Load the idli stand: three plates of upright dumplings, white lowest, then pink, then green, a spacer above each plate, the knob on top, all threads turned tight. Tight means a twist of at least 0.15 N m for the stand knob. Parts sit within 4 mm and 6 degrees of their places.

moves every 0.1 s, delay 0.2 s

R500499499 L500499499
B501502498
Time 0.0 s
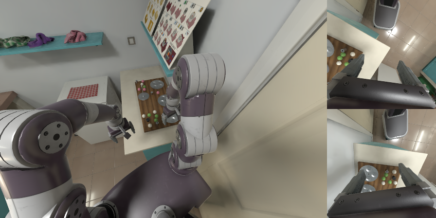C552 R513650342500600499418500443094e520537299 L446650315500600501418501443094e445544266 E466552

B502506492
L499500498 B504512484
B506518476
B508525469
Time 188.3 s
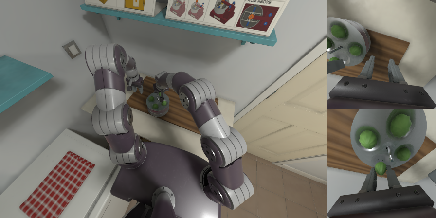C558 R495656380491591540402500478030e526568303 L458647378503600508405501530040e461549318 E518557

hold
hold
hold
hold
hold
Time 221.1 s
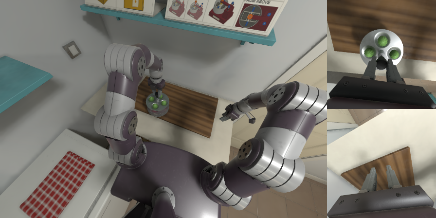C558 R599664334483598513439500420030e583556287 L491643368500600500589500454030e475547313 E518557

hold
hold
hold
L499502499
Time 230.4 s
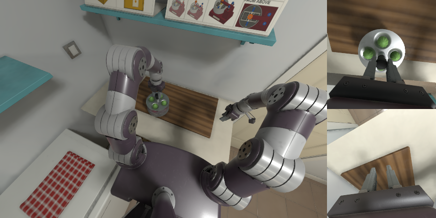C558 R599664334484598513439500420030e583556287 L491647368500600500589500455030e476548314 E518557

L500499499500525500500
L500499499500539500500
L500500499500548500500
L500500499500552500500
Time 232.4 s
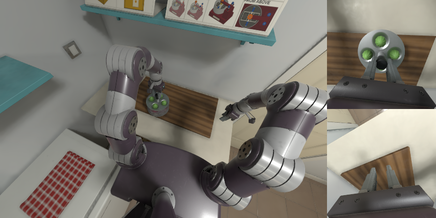C558 R599664334484598513439500420030e583556287 L491647368500600500427500568030e476548315 E518557

L501501500500553500500
L501501500499554500500
L501501499499553500500
L501501499499553499500
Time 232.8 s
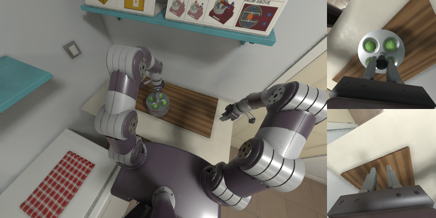C558 R599664334484598513439500420030e583556287 L491647368500600500497500600030e476548315 E518557

L501501499499554499500
L501501499499554500500
L501501499499553500500
L501501499499553500500
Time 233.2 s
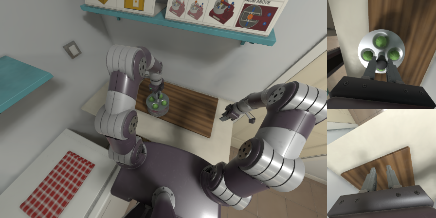C558 R599664334484598513439500420030e583556287 L491647368500600500567500574030e476548315 E518557

L500501499500552500500
L500501499500544500500
L500501499500533500500
L500501499500518500500
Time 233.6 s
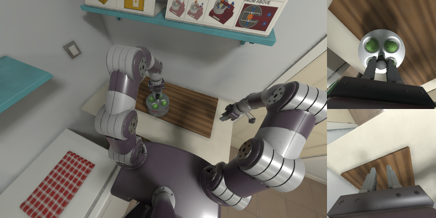C558 R599664334484598513439500420030e583556287 L491647368500600500599500511030e476548315 E518557

L500501499500507500500
hold
hold
L500501499500499500510
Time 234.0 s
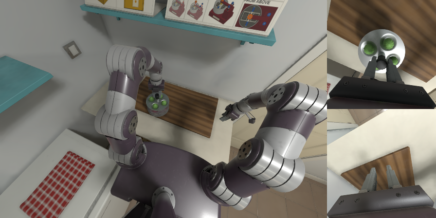C558 R599664334484598513439500420030e583556287 L491647368500600500600500494030e476548315 E518557

L500501499500499500507
L500500499500498500500
L500499498500488500500
L499499498500475500500
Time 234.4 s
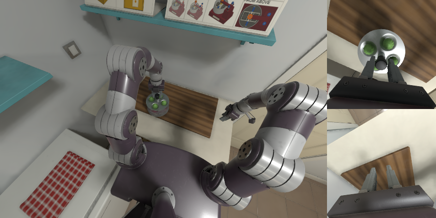C558 R599664334483598513439500420030e583556287 L491647368500600500600500496037e476548315 E518557

L499499499500462500500
L499499500500452500500
L500499499500447500500
L500499499500447501500
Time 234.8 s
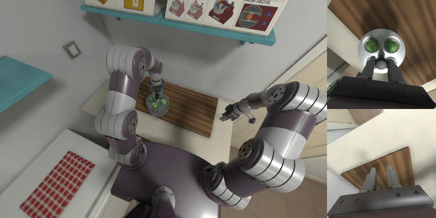C558 R599664334483598513439500420030e583556287 L491647368501600500589500545037e476548315 E518557

L499499499500447501500
L499499499500447500500
L499499499501446500500
L500499499500446500500
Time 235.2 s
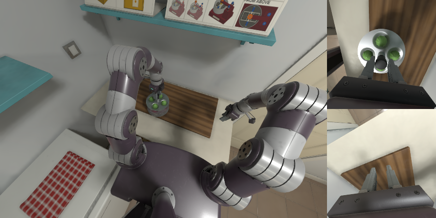C558 R599664334483598513439500420030e583556287 L491647368500600500533500594037e476548315 E518557

L500500499500447500500
L499500499500447500500
L499499499500447501500
L499499499500447500500
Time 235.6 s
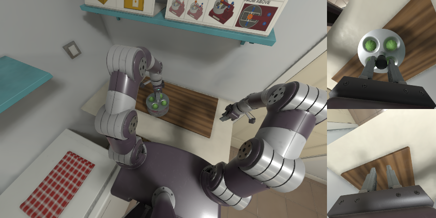C558 R599664334483598513439500420030e583556287 L491647368500600500457500590037e476548315 E518557

L500499499500446500500
L500499499500446500500
L500499499500446500500
L499499499500447500500
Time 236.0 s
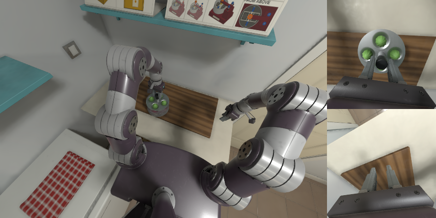C558 R599664334483598513439500420030e583556287 L491647368500600500406500534037e476548315 E518557

L499499499500447500500
L499499499501447501500
L500499499501447501500
L500499499500446500500
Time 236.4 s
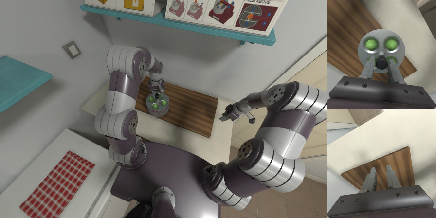C558 R599664334483598513439500420030e583556287 L491647368500600500409500459037e476548315 E518557

L499499499500446500500
L499499499500446500500
L500499499501446500500
L500499499501447500500
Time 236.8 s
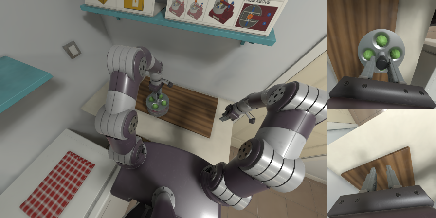C558 R599664334483598513439500420030e583556287 L491647368500600500464500407037e476548315 E518557

L499499498500447500500
L499499499500447500500
L499500499500446500500
L500500499501448500500
